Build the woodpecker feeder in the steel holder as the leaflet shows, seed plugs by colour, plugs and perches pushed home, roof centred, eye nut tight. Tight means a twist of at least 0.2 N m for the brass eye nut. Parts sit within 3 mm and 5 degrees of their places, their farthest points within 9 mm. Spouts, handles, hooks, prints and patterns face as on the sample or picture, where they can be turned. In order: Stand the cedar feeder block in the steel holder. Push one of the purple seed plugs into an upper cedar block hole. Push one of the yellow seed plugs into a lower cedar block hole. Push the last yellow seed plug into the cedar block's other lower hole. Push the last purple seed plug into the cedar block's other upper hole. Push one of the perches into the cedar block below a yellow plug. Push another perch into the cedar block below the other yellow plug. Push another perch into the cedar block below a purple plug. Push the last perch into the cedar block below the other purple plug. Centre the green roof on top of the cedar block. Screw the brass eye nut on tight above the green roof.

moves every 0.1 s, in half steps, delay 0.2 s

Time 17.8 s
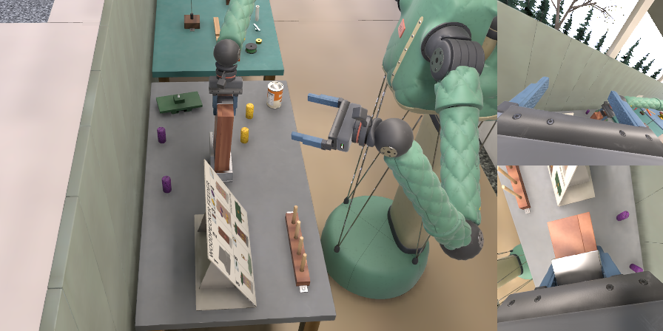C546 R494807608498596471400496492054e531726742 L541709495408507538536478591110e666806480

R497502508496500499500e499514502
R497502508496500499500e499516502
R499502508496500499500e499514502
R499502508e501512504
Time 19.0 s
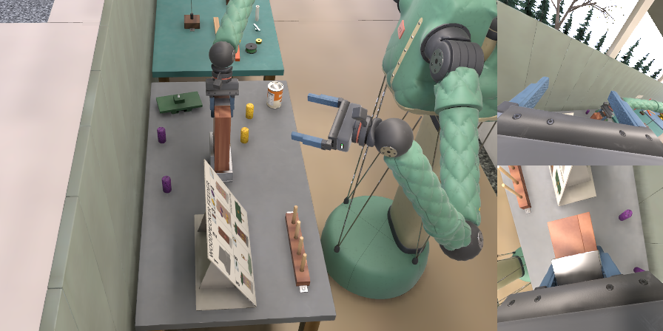C546 R492813611501594466400498492054e531732746 L541709495408507538536478591110e666806480

R501506509499500497500e498512493
R500504506
R501504504
R503502503
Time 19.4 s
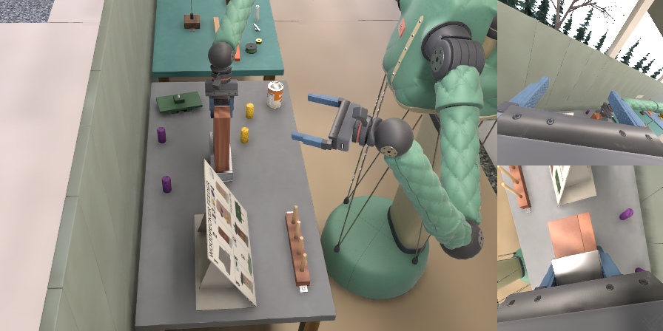C546 R491815613502593464400500492054e532734748 L541709495408507538536478591110e666806481

R505506504
R502506505
hold
R501498503
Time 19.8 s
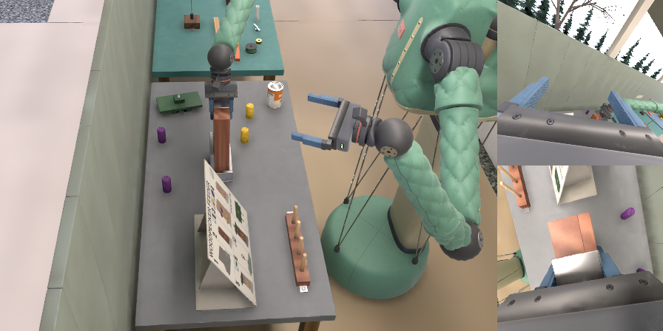C546 R491817613503593464400500492054e532736748 L541709495408507538536478591110e666806480

hold
hold
hold
R505496504
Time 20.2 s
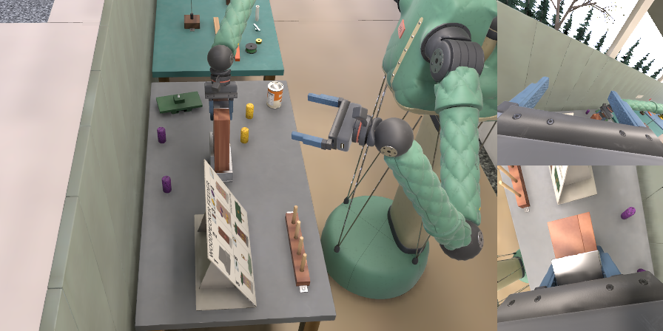C546 R491818613503593464400500492054e532736748 L541709495408507538536478591110e666806480

R505496504500500500524
hold
hold
hold
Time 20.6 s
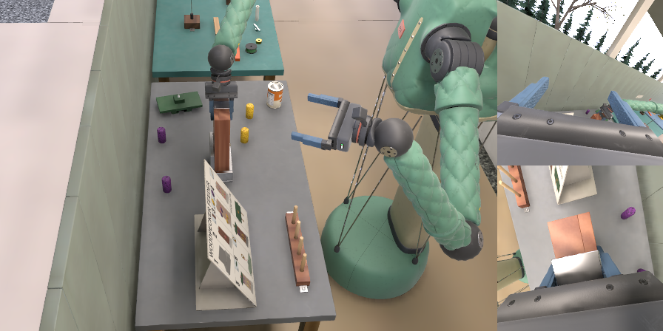C546 R491818613503593464400500492054e532736749 L541709495408507538536478591110e666806480

hold
hold
R504470508
R502440513
R500412519498502499500
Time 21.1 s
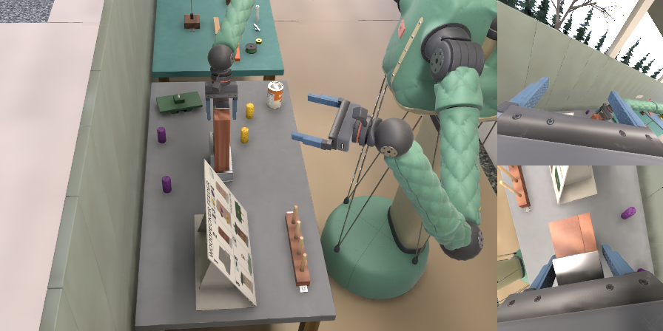C546 R491817613503593464400500492078e532736748 L541709495408507538536478591110e666806480

R501404522495506496500
R498416525489512490500
R494444528483520483471
R487466529480524480500
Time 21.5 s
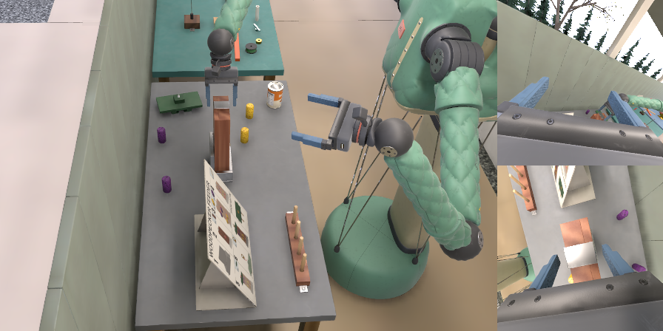C546 R491801616503593463400501494078e533729754 L541709495408507538536478591110e666806480

R484480533481526481500
R479492535481526481500
R476502538481526481500
R467514544483526481500
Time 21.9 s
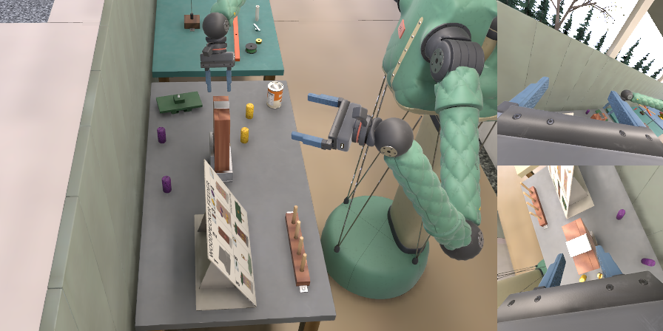C546 R488792622508586450402514510049e537731764 L541709495408507538536478591110e666806480

R459524549483528481500
R450536552487528483500
R441550558490526486500
R436560556493522489500
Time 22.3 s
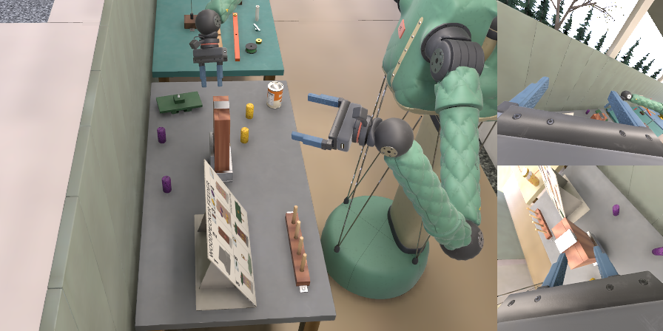C546 R481795631508578438408530526049e540740773 L541709495408507538536478591110e666806480

R434564553498518493500
R435566545503514499500
R434574542508512503500
R434574536511508506500
